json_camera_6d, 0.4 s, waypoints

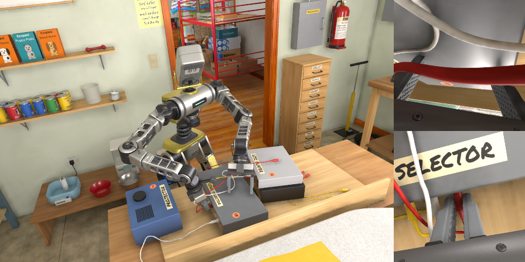R 43 334 1170, 39 77 50, 27 42 -87, 11. L 192 267 1171, -6 97 -23, 97 1 -23, 87. Base. Camera 897, -10 -88 -47
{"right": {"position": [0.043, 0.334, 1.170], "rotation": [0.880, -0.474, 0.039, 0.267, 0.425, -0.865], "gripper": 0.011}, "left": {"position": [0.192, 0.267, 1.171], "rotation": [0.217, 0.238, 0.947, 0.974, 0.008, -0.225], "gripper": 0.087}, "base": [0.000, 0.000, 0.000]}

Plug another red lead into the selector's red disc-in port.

{"right": {"position": [0.056, 0.334, 1.172], "rotation": [0.864, -0.502, 0.030, 0.276, 0.423, -0.863], "gripper": 0.000}, "left": {"position": [0.186, 0.282, 1.179], "rotation": [0.219, 0.215, 0.952, 0.974, 0.011, -0.227], "gripper": 0.088}, "base": [0.000, 0.000, 0.000]}
